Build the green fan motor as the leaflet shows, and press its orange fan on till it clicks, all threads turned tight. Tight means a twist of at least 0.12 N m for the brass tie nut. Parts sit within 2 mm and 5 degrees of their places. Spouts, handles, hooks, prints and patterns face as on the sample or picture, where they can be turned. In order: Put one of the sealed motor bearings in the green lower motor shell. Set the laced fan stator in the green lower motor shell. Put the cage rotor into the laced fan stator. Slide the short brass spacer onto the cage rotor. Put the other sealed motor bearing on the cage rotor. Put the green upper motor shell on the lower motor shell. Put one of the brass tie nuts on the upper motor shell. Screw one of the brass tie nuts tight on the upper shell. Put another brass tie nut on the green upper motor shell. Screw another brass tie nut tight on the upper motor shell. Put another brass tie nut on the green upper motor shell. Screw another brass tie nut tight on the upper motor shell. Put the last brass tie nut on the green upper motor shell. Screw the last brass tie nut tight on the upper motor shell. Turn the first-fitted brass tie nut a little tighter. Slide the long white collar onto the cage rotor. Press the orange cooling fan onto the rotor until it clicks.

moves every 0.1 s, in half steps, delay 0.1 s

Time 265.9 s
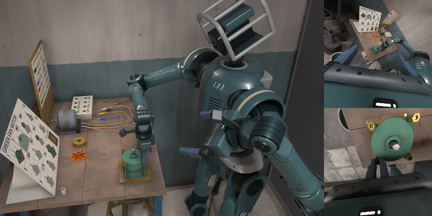C530 R483718512500600500478500598011e474663586 L520617419436543564550460577110e599652394

R501500498500546500500
R501500498498544499500
R499500497498530499504
R498500499500518500500
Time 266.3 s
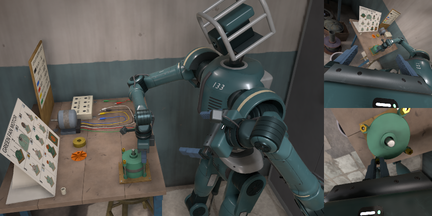C530 R483718512500600500501500600012e474664586 L520617419436543564550460577110e599652394

hold
hold
hold
hold
R499500497500502500510
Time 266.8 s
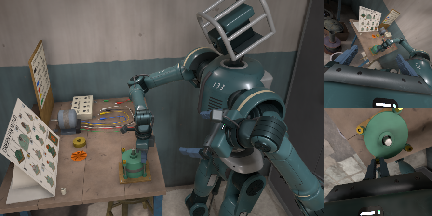C530 R483718512500600501508499600012e474664586 L520617419436543564550460577110e600652394

R499500497500502500507
R500500500
R501500503500500500500
hold
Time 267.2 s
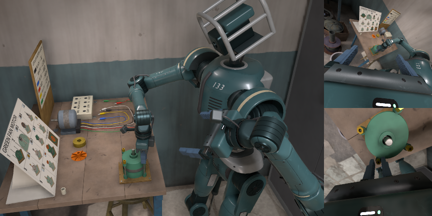C530 R483718512500600501509499600019e474665585 L520617419436543564550460577110e599652394

R500500500
hold
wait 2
R497478498499498502500
R484458495500496504500
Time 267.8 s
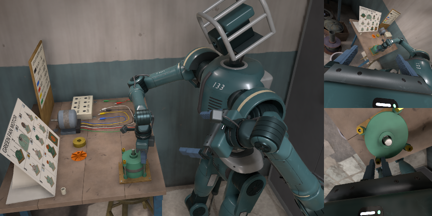C530 R483718512500600501509499600019e474665586 L520617419436543564550460577110e599652394

R452464486498492511500e488468493
R421482479497486517521
R405498475496482521500
R401510473495480523500
